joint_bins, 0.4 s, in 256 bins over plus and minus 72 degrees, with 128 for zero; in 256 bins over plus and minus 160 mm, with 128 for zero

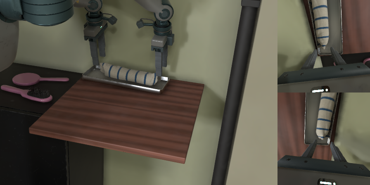R joints 100 -16 132 81 86 47 27, 736 -353 78, 22 0 -98, 98 -2 22, 60. L joints 82 -1 -99 61 -105 71 -25, 737 -79 77, 22 -1 -97, -97 1 -22, 60. Torso joints 799. Base. Camera -622 -663 641, 86 25 -44, 31 -95 5

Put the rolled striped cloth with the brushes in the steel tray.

137 124 127 147 125 134 119 119 133 135 131 152 134 138 141 119 128 128 128 128
